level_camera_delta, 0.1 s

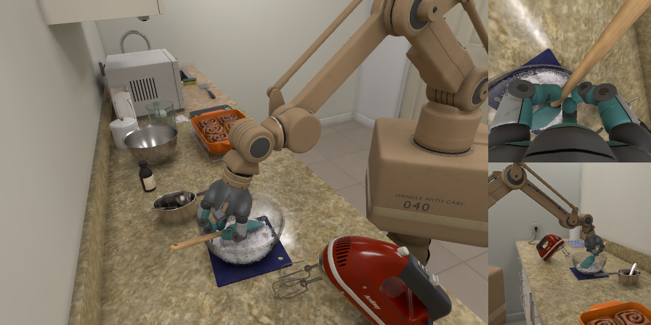R -86 451 479, -38 91 -16, -71 -18 69, 14, tips 0 -23 109, 12 7 111, -13 7 110. Camera 559, -3 51 86, 100 6 0

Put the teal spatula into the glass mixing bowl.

R500500500500500500496t500502499i498499498m501499499
